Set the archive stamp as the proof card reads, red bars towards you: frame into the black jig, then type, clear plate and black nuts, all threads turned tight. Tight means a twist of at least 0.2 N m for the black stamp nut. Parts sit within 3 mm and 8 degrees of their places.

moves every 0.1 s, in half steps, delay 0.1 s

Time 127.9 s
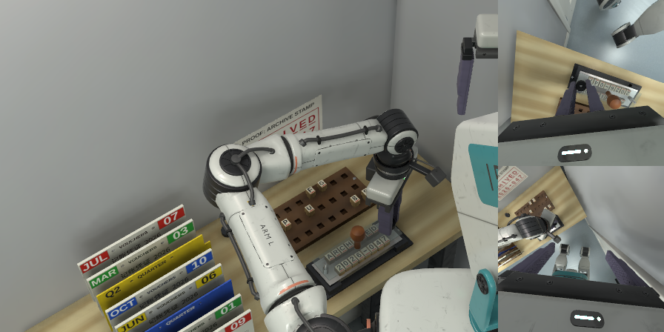C549 R577739476500600500599500490128e620698420 L536827486500600500442500418024e469746456

L500502500500608500500
L500502500500608500500
L500502500500608500500e498506500
L500502500500608500500
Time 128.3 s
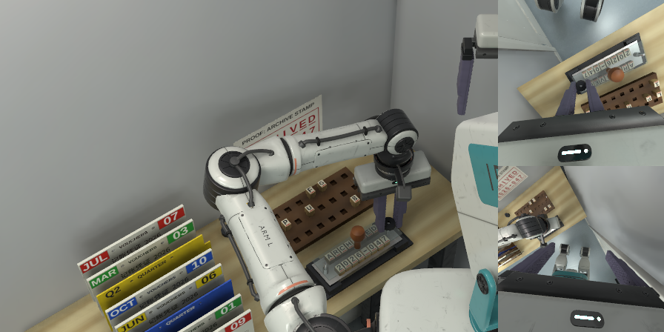C549 R577739476500600500599500490128e620698420 L536827486500600500401500487024e468748456

L500502500500606500500
L500502500500590500500e500502500
L500502500500568500510
L500502500500538500500
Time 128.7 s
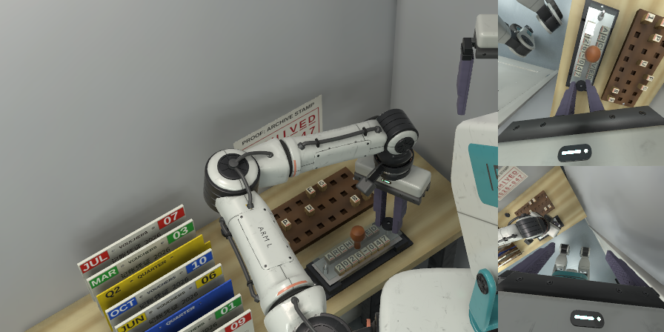C549 R577739476500600500599500490128e620698420 L536827486500600500420500560024e468749456

L500502500500514500500
hold
hold
hold
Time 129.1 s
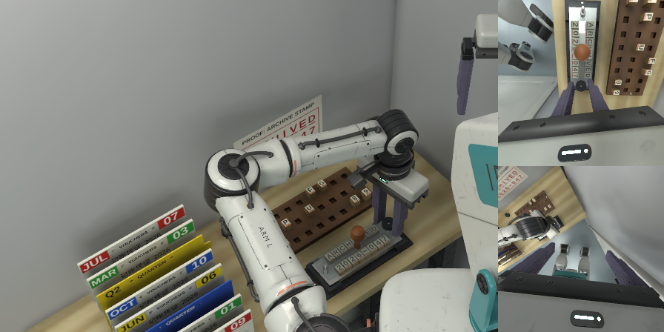C549 R577739476500600500599500490128e620698420 L536827486500600500432500573034e468750456

L500498500500450500500
L500498502500402500500e502492500
L500498502500388500500
L500500500500386500500
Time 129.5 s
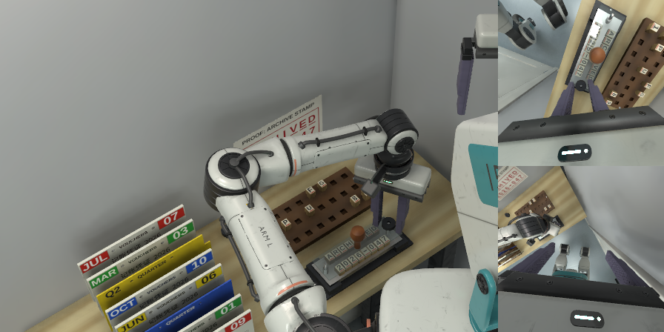C549 R577739476500600500599500490128e620698420 L536827486500600500410500543034e468749456

L500500500500386500500e502492500
L500500500500386500500
L502500500500386500500e504488499
L500502500500386500500
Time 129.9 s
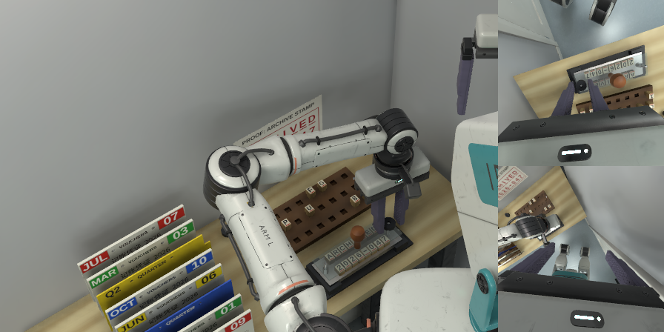C549 R577739476500600500599500490128e620698420 L536827486500600500414500449034e468748456

L500498500500386500500
L500500500500386500500e504488499
L500500500498386500500
L500500500498386500500e504488499
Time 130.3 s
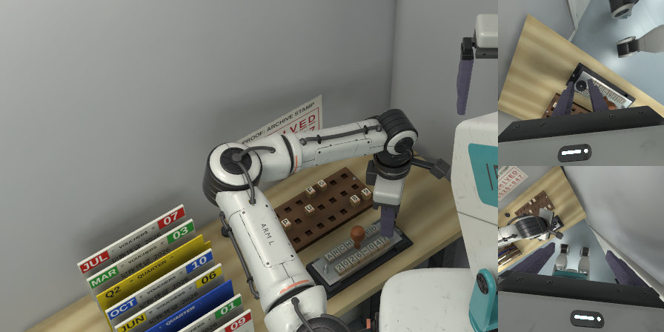C549 R577739476500600500599500490128e620698420 L536827486500600500473500404034e469745456

L500500500500386500500
L500500500500386500500
L500500500498386500500e506486499
L500500500498386500500
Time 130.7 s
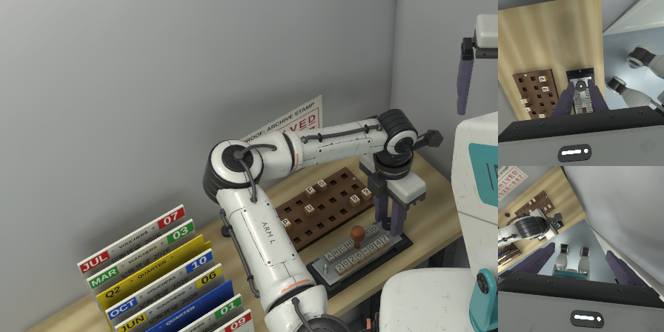C549 R577739476500600500599500490128e620697420 L536827486500600500565499424034e469744456

L500498500500386502500
L500500498500386500500e508486499
L500500500500386500500
L500500500500386500500
